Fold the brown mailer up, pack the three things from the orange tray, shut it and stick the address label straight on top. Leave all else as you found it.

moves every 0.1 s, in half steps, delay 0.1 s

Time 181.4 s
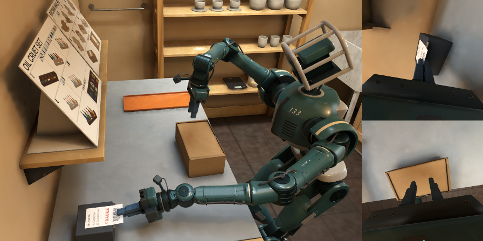C534 R518671515487599497479500598032e556628584 L457699413404520482520598503000e584679424

hold
hold
hold
L510502501
L521492504
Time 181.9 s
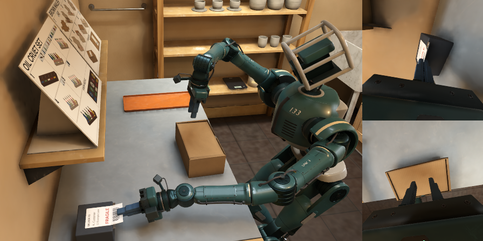C534 R518672515487599497479500598032e556628584 L457699413404520482520598503000e584680423

L540470509501500495500
L557446510503500489500
L558438508504500486500
L554442510502500485500
L542458508502502487500e532444479
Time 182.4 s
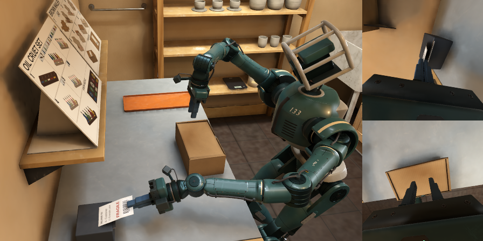C534 R518672514487599497479500598032e556628584 L466691415405526482525597505000e592671414

hold
L504498500
hold
L501498502
L523494523
